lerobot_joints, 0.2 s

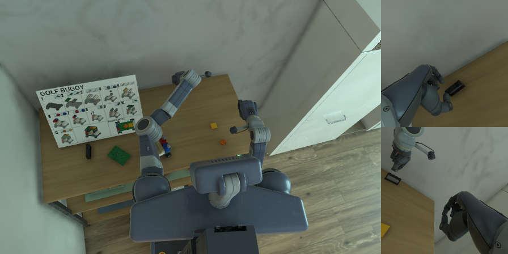R joints 15 24 -10 126 9 -81 -3, 521 -209 150, 50 0 -87, 86 9 50, 0, tips 17 40 106, 20 51 107, 7 44 67, -10 42 60, -22 40 55. L joints 0 79 -62 43 32 -79 56, 709 57 78, -2 0 -100, -95 -32 2, 16, tips 17 -25 106, 17 -69 108, 7 -43 74, -10 -41 66, -21 -39 59. Torso joints 431. Base. Camera -162 173 1268, 46 -11 -88, -6 -99 9
{"right_j1.pos": 14.7, "right_j2.pos": 23.7, "right_j3.pos": -10.5, "right_j4.pos": 125.6, "right_j5.pos": 9.2, "right_j6.pos": -81.5, "right_j7.pos": -3.5, "right_grip.pos": 0, "right_thumb_x.pos": 17.2, "right_thumb_y.pos": 39.8, "right_thumb_z.pos": 105.5, "right_index_x.pos": 20.0, "right_index_y.pos": 51.2, "right_index_z.pos": 107.5, "right_middle_x.pos": 6.7, "right_middle_y.pos": 44.2, "right_middle_z.pos": 67.5, "right_ring_x.pos": -10.0, "right_ring_y.pos": 41.6, "right_ring_z.pos": 60.4, "right_little_x.pos": -21.7, "right_little_y.pos": 40.3, "right_little_z.pos": 54.6, "left_j1.pos": 0.1, "left_j2.pos": 79.3, "left_j3.pos": -61.7, "left_j4.pos": 42.5, "left_j5.pos": 31.7, "left_j6.pos": -79.3, "left_j7.pos": 55.6, "left_grip.pos": 16, "left_thumb_x.pos": 17.3, "left_thumb_y.pos": -25.5, "left_thumb_z.pos": 106.3, "left_index_x.pos": 17.1, "left_index_y.pos": -68.6, "left_index_z.pos": 107.9, "left_middle_x.pos": 6.6, "left_middle_y.pos": -43.4, "left_middle_z.pos": 74.5, "left_ring_x.pos": -9.7, "left_ring_y.pos": -40.7, "left_ring_z.pos": 66.1, "left_little_x.pos": -20.9, "left_little_y.pos": -39.2, "left_little_z.pos": 59.3, "t1.pos": 430.6, "forward.pos": 0.0, "left.pos": 0.0, "turn_left.pos": 0.0}

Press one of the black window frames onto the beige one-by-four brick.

{"right_j1.pos": 14.7, "right_j2.pos": 23.7, "right_j3.pos": -10.5, "right_j4.pos": 125.6, "right_j5.pos": 9.2, "right_j6.pos": -81.5, "right_j7.pos": -3.4, "right_grip.pos": 0, "right_thumb_x.pos": 18.0, "right_thumb_y.pos": 40.9, "right_thumb_z.pos": 105.1, "right_index_x.pos": 20.1, "right_index_y.pos": 49.6, "right_index_z.pos": 106.7, "right_middle_x.pos": 6.7, "right_middle_y.pos": 44.2, "right_middle_z.pos": 67.2, "right_ring_x.pos": -10.2, "right_ring_y.pos": 41.8, "right_ring_z.pos": 60.4, "right_little_x.pos": -20.8, "right_little_y.pos": 40.1, "right_little_z.pos": 54.1, "left_j1.pos": -3.6, "left_j2.pos": 78.3, "left_j3.pos": -62.3, "left_j4.pos": 35.4, "left_j5.pos": 28.8, "left_j6.pos": -75.6, "left_j7.pos": 59.7, "left_grip.pos": 16, "left_thumb_x.pos": 17.2, "left_thumb_y.pos": -25.5, "left_thumb_z.pos": 106.2, "left_index_x.pos": 17.1, "left_index_y.pos": -68.6, "left_index_z.pos": 107.9, "left_middle_x.pos": 6.6, "left_middle_y.pos": -43.5, "left_middle_z.pos": 73.9, "left_ring_x.pos": -9.8, "left_ring_y.pos": -40.6, "left_ring_z.pos": 65.5, "left_little_x.pos": -21.4, "left_little_y.pos": -38.8, "left_little_z.pos": 58.9, "t1.pos": 430.6, "forward.pos": 0.0, "left.pos": 0.0, "turn_left.pos": 0.0}
